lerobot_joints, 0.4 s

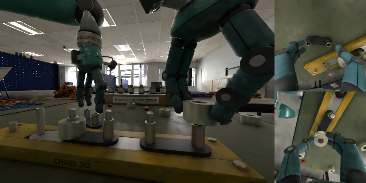R joints 140 61 -84 137 114 -77 82, 310 -74 79, 1 1 -100, 94 35 1, 30, tips 0 -24 145, 12 23 146, -12 23 146. L joints 128 68 -85 117 -74 84 -58, 444 135 56, 1 1 -100, -68 -73 -1, 82, tips 0 50 145, 12 -49 146, -12 -49 147. Torso joints 371. Base. Camera 184 2 102, 100 3 -5, 3 -100 0
{"right_j1.pos": 140.5, "right_j2.pos": 61.2, "right_j3.pos": -84.3, "right_j4.pos": 136.6, "right_j5.pos": 114.2, "right_j6.pos": -77.3, "right_j7.pos": 82.1, "right_grip.pos": 24, "right_thumb_x.pos": 0.0, "right_thumb_y.pos": -23.6, "right_thumb_z.pos": 144.8, "right_index_x.pos": 11.5, "right_index_y.pos": 22.9, "right_index_z.pos": 146.2, "right_middle_x.pos": -11.5, "right_middle_y.pos": 23.3, "right_middle_z.pos": 146.1, "left_j1.pos": 128.0, "left_j2.pos": 68.3, "left_j3.pos": -85.3, "left_j4.pos": 117.4, "left_j5.pos": -74.1, "left_j6.pos": 84.1, "left_j7.pos": -57.6, "left_grip.pos": 65, "left_thumb_x.pos": 0.0, "left_thumb_y.pos": 50.5, "left_thumb_z.pos": 145.5, "left_index_x.pos": 11.5, "left_index_y.pos": -49.0, "left_index_z.pos": 146.5, "left_middle_x.pos": -11.5, "left_middle_y.pos": -48.8, "left_middle_z.pos": 146.8, "t1.pos": 370.6, "forward.pos": 0.0, "left.pos": 0.0, "turn_left.pos": 0.0}

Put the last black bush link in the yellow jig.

{"right_j1.pos": 139.8, "right_j2.pos": 60.9, "right_j3.pos": -84.7, "right_j4.pos": 136.9, "right_j5.pos": 113.1, "right_j6.pos": -76.9, "right_j7.pos": 82.5, "right_grip.pos": 12, "right_thumb_x.pos": 0.0, "right_thumb_y.pos": -12.2, "right_thumb_z.pos": 141.2, "right_index_x.pos": 11.5, "right_index_y.pos": 14.2, "right_index_z.pos": 143.5, "right_middle_x.pos": -11.5, "right_middle_y.pos": 14.4, "right_middle_z.pos": 143.4, "left_j1.pos": 126.8, "left_j2.pos": 67.9, "left_j3.pos": -85.7, "left_j4.pos": 117.8, "left_j5.pos": -75.5, "left_j6.pos": 83.0, "left_j7.pos": -57.5, "left_grip.pos": 66, "left_thumb_x.pos": 0.0, "left_thumb_y.pos": 50.7, "left_thumb_z.pos": 145.5, "left_index_x.pos": 11.5, "left_index_y.pos": -49.1, "left_index_z.pos": 146.3, "left_middle_x.pos": -11.5, "left_middle_y.pos": -49.2, "left_middle_z.pos": 146.8, "t1.pos": 370.6, "forward.pos": 0.0, "left.pos": 0.1, "turn_left.pos": 0.0}
